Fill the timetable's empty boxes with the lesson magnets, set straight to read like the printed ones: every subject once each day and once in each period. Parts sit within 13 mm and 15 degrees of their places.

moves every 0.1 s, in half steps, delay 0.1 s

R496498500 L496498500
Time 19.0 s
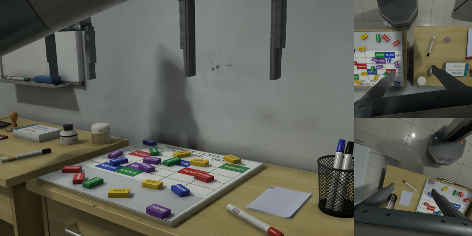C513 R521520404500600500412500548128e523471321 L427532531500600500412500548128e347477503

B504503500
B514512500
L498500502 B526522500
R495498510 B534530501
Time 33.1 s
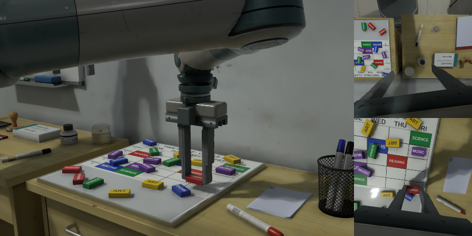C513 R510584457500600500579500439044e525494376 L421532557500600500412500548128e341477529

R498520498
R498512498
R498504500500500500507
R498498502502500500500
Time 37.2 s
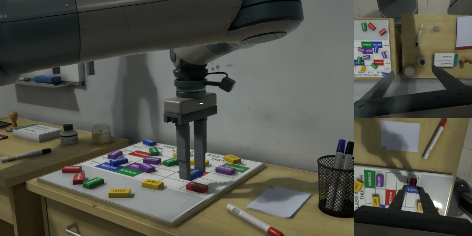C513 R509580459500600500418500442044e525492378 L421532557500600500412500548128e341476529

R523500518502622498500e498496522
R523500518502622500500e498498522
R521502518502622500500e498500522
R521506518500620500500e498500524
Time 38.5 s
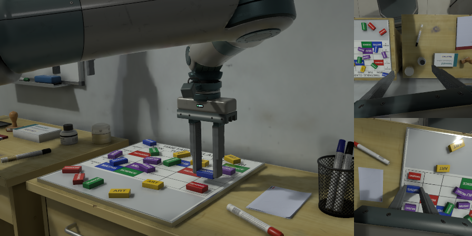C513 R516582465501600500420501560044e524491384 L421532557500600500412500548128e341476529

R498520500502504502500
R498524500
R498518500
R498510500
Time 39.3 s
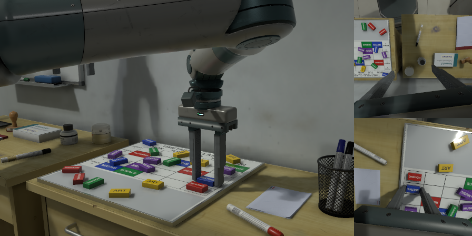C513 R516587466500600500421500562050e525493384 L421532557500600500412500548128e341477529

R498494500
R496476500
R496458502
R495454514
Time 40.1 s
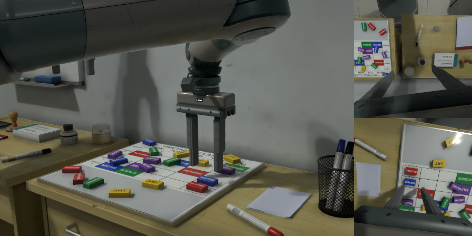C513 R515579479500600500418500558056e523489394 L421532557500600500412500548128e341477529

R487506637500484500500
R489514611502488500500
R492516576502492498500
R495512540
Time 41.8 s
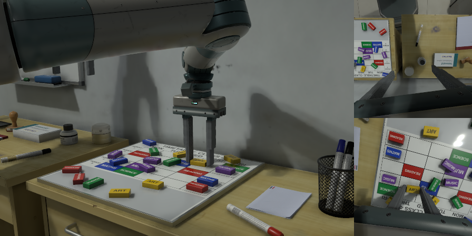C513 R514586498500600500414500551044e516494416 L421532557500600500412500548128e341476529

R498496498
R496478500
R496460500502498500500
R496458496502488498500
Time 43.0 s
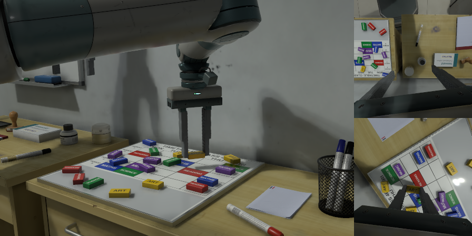C513 R510579491500600500410500457044e519492408 L421532557500600500412500548128e341476529

R483498468500380500500e508504479
R483498468500380500500e508506477
R481498468500378500500e508508479
R481500468500378500500e505506482
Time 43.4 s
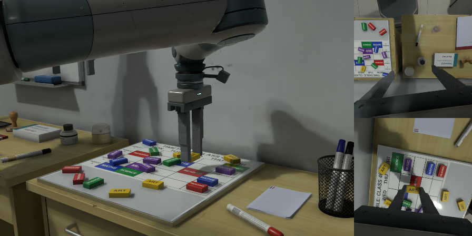C513 R507579486500600500459500409044e521493403 L421532557500600500412500548128e341476529

R482502470500378500500e505504482
R482502470500380500500
R482504470500380500500
R481506468500382500500
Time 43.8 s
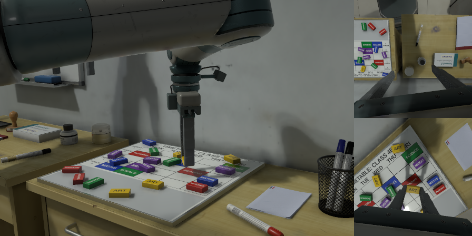C513 R504580480500600500537500407044e522494399 L421532557500600500412500548128e341476529

R482508470500388500500e505512482
R486508477500410500500e503502488
R489506483500436500500e500500498
R493502491500464500500e500504502
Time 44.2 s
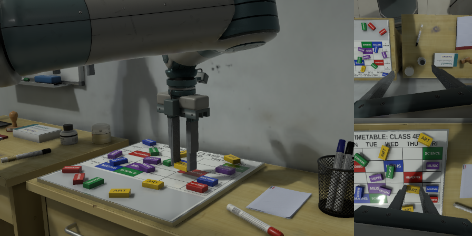C513 R502582477500600500575500434044e523494396 L421532557500600500412500548128e341476529

hold
hold
hold
hold
R498510498
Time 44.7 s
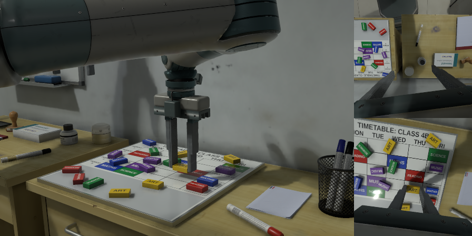C513 R502582476500600500580500440044e523495396 L421532557500600500412500548128e341476529

R498520498500498498500
R498524498
R498518500
R496510500
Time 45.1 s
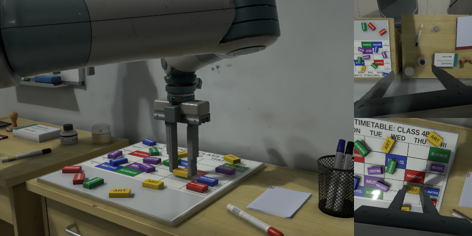C513 R502586476500600500580500441044e523497396 L421532557500600500412500548128e341476529

R498504500500500500507
hold
hold
hold
R496494498
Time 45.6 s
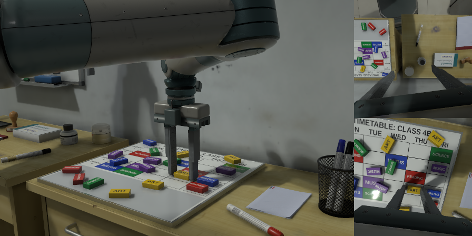C513 R502587476500600500580500441051e523497396 L421532557500600500412500548128e341476529

R496476498
R496460500
R493458511500506500500
R486468529500514500506
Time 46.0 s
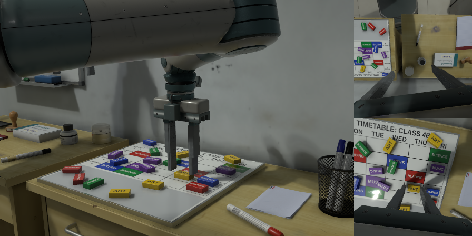C513 R502581477500600500579500439053e523495396 L421532557500600500412500548128e341476529

R475476560500526500500
R460480591500538500500e470486598
R453484612500548500500e458486619
R448488624500554498500
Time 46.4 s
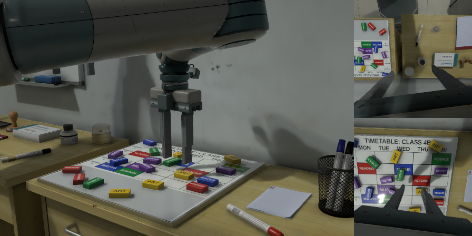C513 R497579490500600500567500426057e519493409 L421532557500600500412500548128e341476529

R445496626500556498500
R445502626502556498500
R446510624502554500500
R450514616502552500500e426520612
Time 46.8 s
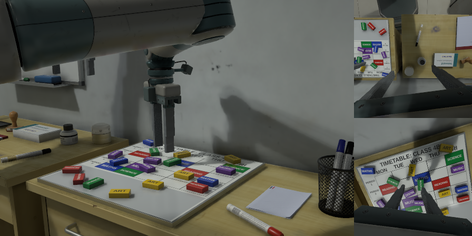C513 R487579514500600499536499407057e508494430 L421532557500600500412500548128e341476529

R460516593502540500500e436520589
R471514562502528498500e453516562
R485510531e473512534
hold
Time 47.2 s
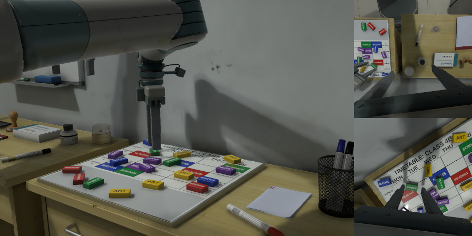C513 R482582524500600499521499402057e499496442 L420532557500600500412500548128e340476529

R498500502502502500500
R500498500
hold
hold
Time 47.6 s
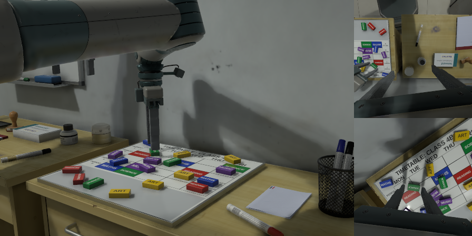C513 R482582525500600500520500402057e499496442 L420532557500600500412500548128e340476529

R500508496
R500520494
R500524494
R500520496500500500493
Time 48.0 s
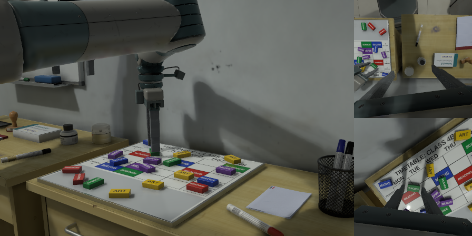C513 R482585524500600500520500402055e500498442 L421532557500600500412500548128e340476529

R498512498
R498504500500500500492
hold
R498496500
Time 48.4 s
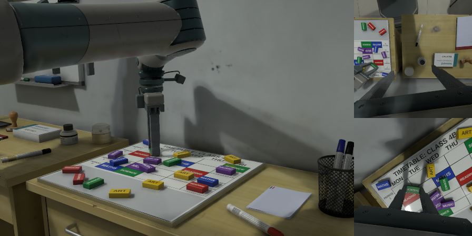C513 R482586524500600500520500402043e499499442 L421532557500600500412500548128e341476529

R498478500
R500460498500502500500
R505458492500514500500
R511468483500530500497e507480489
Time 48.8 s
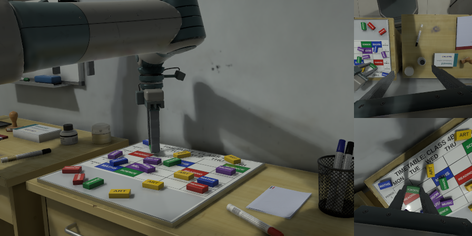C513 R483582524500600500517500402044e500497442 L421532557500600500412500548128e340476529

R527480470500560500500e516482477
R540482457500588500500e525480466
R551484446500610500500e532484456
R555486442500620500500e534486449
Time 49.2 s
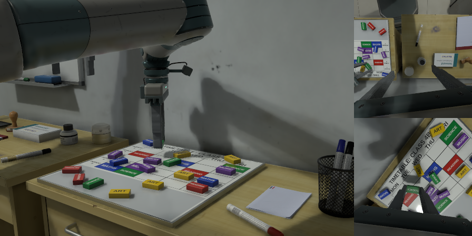C513 R490579517500600500465500406044e504493436 L421532557500600500412500548128e340476529

R557490441500624500500e532488450
R557496441500626500500e530490452
R557498443500626500500e528492450
R557500441500626500500e526492454
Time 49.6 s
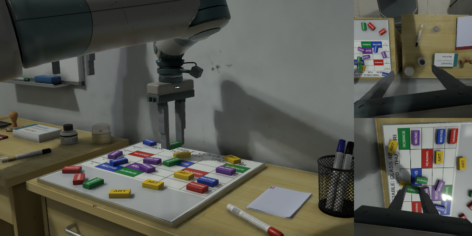C513 R500578507500600501411500454044e510490426 L421532557500600500412500548128e341476529

R555502440498626500500
R555506440498626500500
R555510442500624500500e522500454
R553514444500616500500e520500455
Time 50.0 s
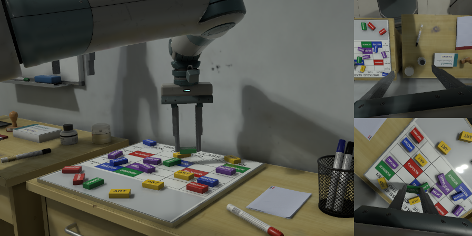C513 R510580498500600500403500526044e515489416 L421532557500600500412500548128e341476529

R542512457500594500500
R529510470500566500500
R513506483500536500500
hold
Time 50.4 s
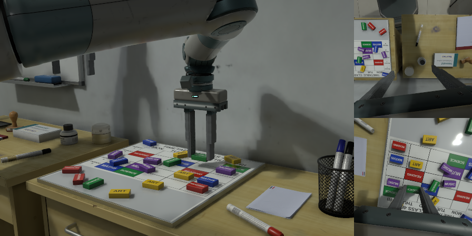C513 R515582493500600500419500558044e517489411 L421532557500600500412500548128e341476529

hold
hold
hold
R498508498500502498500
R498520498
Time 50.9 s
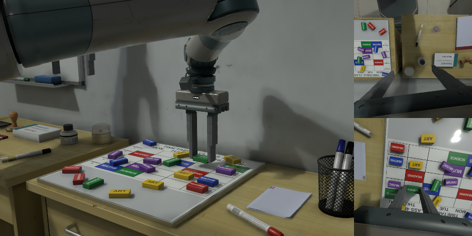C513 R515583492500600500420500560044e518489411 L421532557500600500412500548128e341476529

R496524498
R496520498
hold
R498504500500500500507
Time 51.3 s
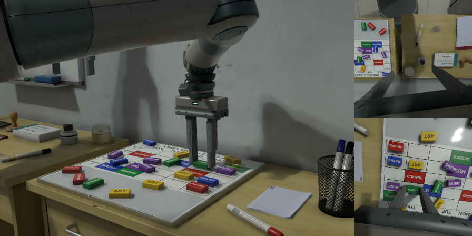C513 R515586492501600500420501561043e518491411 L421532557500600500412500548128e341476529

hold
hold
hold
R498494500
R498476498
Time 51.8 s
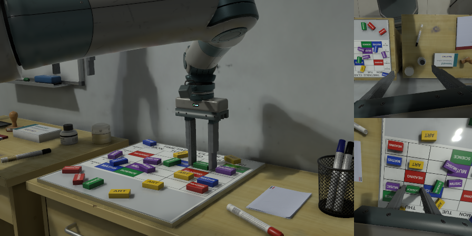C513 R515587492500600500420500561051e518491411 L421532557500600500412500548128e341476529

R496458500
R491456509500506500500
R484466523500512500486
R469478554500526500500e473490558
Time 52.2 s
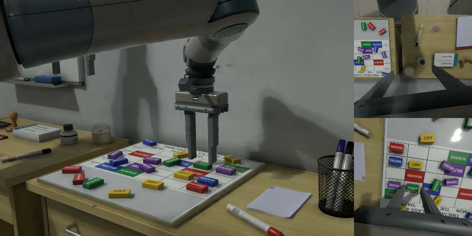C513 R514581493500600500421500562051e517489412 L421532557500600500412500548128e341476529

R457486581500540500500e459492585
R446496598500550500500e447500604
R446506600500550500500
R453512580502540500500
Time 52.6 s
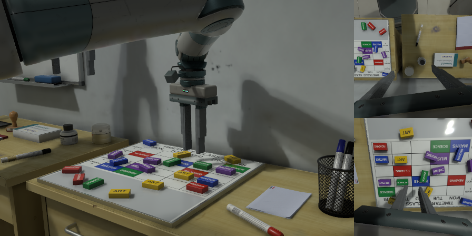C513 R507580506500600499438500578037e510488427 L421532557500600500412500548128e341476529

R467514553502528498500
R482508527
hold
R498500502500502500500
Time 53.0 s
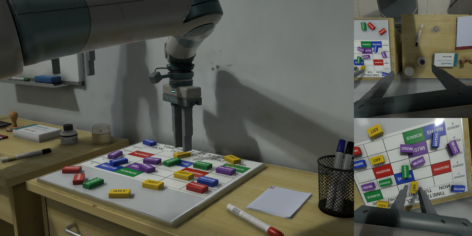C513 R502582515500600500451500587037e505490433 L421532557500600500412500548128e340476529

hold
hold
hold
R498508498
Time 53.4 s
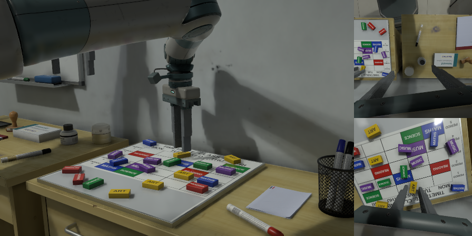C513 R502582516500600500451500587037e505490434 L421532557500600500412500548128e340476529

R498520498502500500500
R498524498
R498520498500500500493
R498510498500500500500
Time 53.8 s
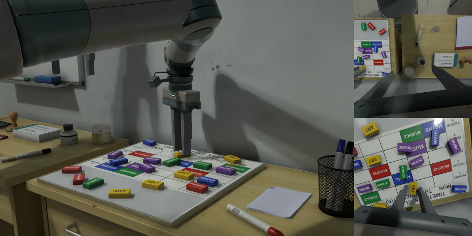C513 R502586516500600500451500587035e506492434 L421532557500600500412500548128e340476529

hold
R498500500
R498498500500500500492
hold
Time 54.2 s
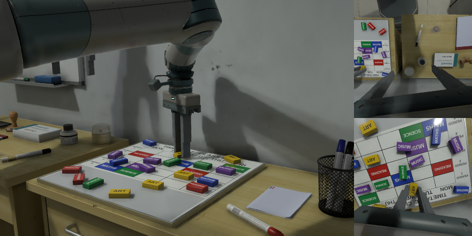C513 R502586516500600500451500587023e505493434 L421532557500600500412500548128e340476529

R498494498
R498478498
R496460498500502500500
R490458503500512500497e492480505
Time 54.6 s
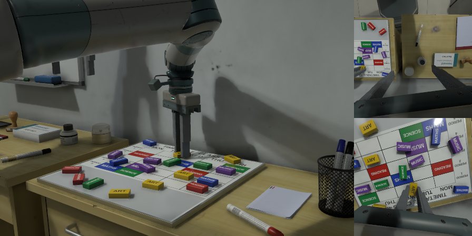C513 R502584516500600500451500587024e506491433 L421532557500600500412500548128e340476529

R479466512500526500500e482480519
R462478527500554500500e471486536
R445484540500578500500e460488551
R430488550500598500500e449490562
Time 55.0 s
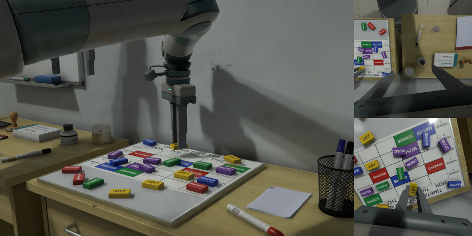C513 R497580519500600500476500597024e502488437 L421532557500600500412500548128e341476529

R423494554500606498500
R423502554500608500500
R428510550502604500500
R443514539502584500500e452510550
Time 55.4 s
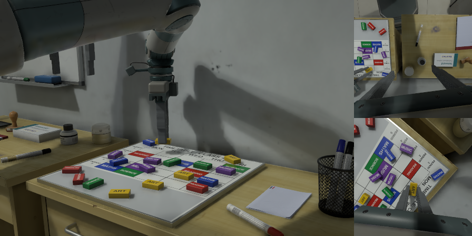C513 R485580529500600500537500593024e493487447 L420532557500600500412500548128e341476529

R460514527502558500500
R477508514500532500500
hold
hold
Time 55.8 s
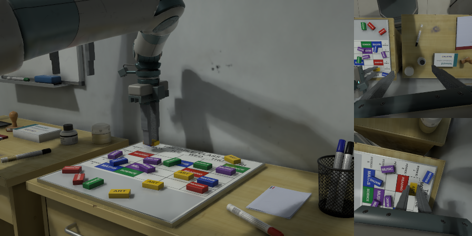C513 R479582532500600500560500580024e489487451 L420532557500600500412500548128e341476529

hold
R500498498502500500500
hold
hold
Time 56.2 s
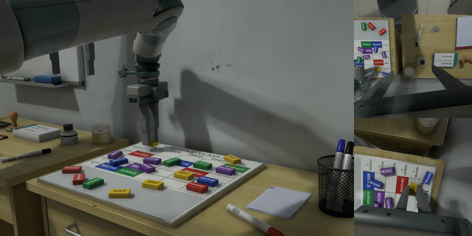C513 R479582532500600500560500580024e489487451 L420532557500600500412500548128e341476529

hold
hold
R498510498
R498520496
R496524496
